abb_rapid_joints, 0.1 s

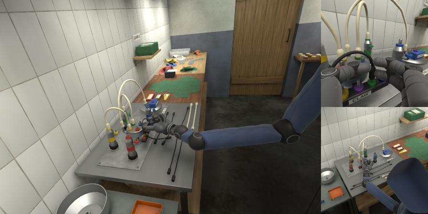R joints 15 8 5 80 46 -14 92, 890 -647 121, 61 -79 -10, -79 -61 -1, 5, tips 0 -19 159, 15 6 160, -15 10 161. Torso joints 938. Base. Camera 883 288 701, -8 -88 -47, -98 15 -12
MoveAbsJ [14.5,8.1,4.6,80.3,45.9,-14.2,91.6], vmax, fine, tool0;
g_MoveTo 5.0;
Set_thumb [0.0,-19.4,158.8];
Set_index [15.2,5.8,160.4];
Set_middle [-15.2,10.4,161.0];
Set_torso [938.2];
Set_base [0.0,0.0,0.0];

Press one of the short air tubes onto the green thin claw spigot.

MoveAbsJ [14.5,8.1,4.7,79.5,45.5,-13.7,92.1], vmax, fine, tool0;
g_MoveTo 0.0;
Set_thumb [0.0,-15.4,157.0];
Set_index [15.2,3.5,158.6];
Set_middle [-15.2,6.6,158.5];
